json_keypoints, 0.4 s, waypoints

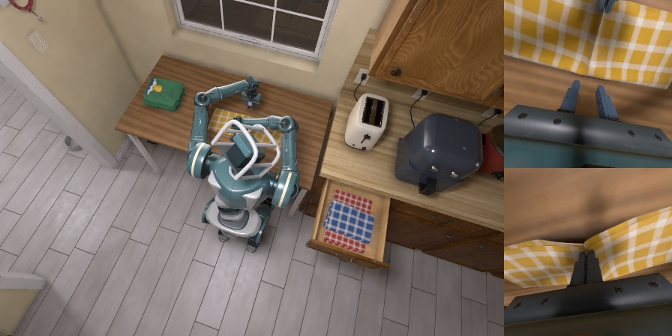R 420 135 845, 36 0 -93, 1 100 0, 3. L 559 135 914, -5 0 -100, 0 100 0, 30. Base. Camera -431 -198 2278, 40 13 -91, 34 -94 2
{"right": {"points": [376.6, 135.2, 957.0, 419.6, 123.2, 845.0, 419.7, 146.5, 845.0]}, "left": {"points": [565.2, 135.5, 1033.7, 559.1, 160.3, 913.8, 559.3, 110.4, 913.8]}, "base": [0.0, 0.0, 0.000]}

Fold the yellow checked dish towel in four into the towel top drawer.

{"right": {"points": [372.4, 135.1, 961.4, 420.1, 122.7, 851.2, 420.2, 148.4, 851.4]}, "left": {"points": [565.3, 135.5, 1033.4, 559.2, 160.3, 913.6, 559.3, 110.4, 913.6]}, "base": [-0.1, 0.0, 0.000]}
